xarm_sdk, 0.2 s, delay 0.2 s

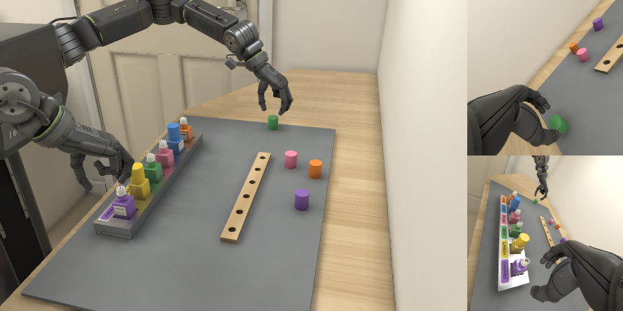R 419 -191 136, -1 0 -100, 71 71 0, 40, tips 13 13 104, 20 65 106, 6 66 105, -8 34 56, -18 33 50. L 609 304 69, -1 0 -100, -98 18 1, 36, tips 13 -15 105, 20 -64 106, 5 -64 106, -8 -34 55, -18 -33 50. Base. Camera 786 -661 499, -25 83 -51, 96 27 -3
right.set_servo_cartesian([419.4, -191.4, 135.7, -179.8, -0.4, 134.9])
right.set_gripper_position(420)
right.move_thumb(12.5, 13.1, 104.5)
right.move_index(20.3, 65.4, 105.6)
right.move_middle(5.6, 65.8, 105.3)
right.move_ring(-8.3, 33.5, 55.6)
right.move_little(-17.6, 32.5, 50.1)
left.set_servo_cartesian([608.5, 304.3, 68.5, 179.6, -0.1, -100.4])
left.set_gripper_position(384)
left.move_thumb(12.5, -14.8, 104.5)
left.move_index(19.9, -63.6, 105.9)
left.move_middle(5.5, -64.0, 105.8)
left.move_ring(-8.2, -34.3, 55.2)
left.move_little(-18.0, -32.7, 49.7)
base.move(0.0, 0.0, 0.0)

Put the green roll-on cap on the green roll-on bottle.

right.set_servo_cartesian([419.5, -191.4, 135.7, -179.7, -0.4, 134.9])
right.set_gripper_position(423)
right.move_thumb(12.6, 13.0, 104.5)
right.move_index(20.3, 65.6, 105.6)
right.move_middle(5.6, 65.9, 105.3)
right.move_ring(-8.3, 33.4, 55.6)
right.move_little(-17.3, 32.6, 50.1)
left.set_servo_cartesian([609.4, 303.9, 66.6, 179.7, 0.1, -100.2])
left.set_gripper_position(390)
left.move_thumb(12.6, -14.8, 104.5)
left.move_index(19.9, -63.7, 105.9)
left.move_middle(5.5, -64.1, 105.8)
left.move_ring(-8.2, -34.4, 55.3)
left.move_little(-17.8, -32.7, 49.7)
